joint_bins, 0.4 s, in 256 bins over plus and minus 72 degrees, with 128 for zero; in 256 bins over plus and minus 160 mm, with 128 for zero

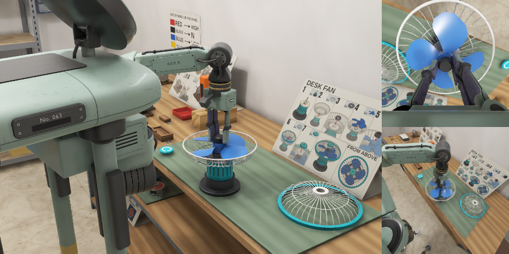R joints -76 114 66 119 -122 -98 -59, 587 57 187, 0 0 -100, -17 99 0, 32. Torso joints 591. Base. Camera -253 -829 704, 59 72 -37, 77 -64 -2

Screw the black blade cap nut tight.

133 119 124 128 133 119 164 42 128 128 128 128
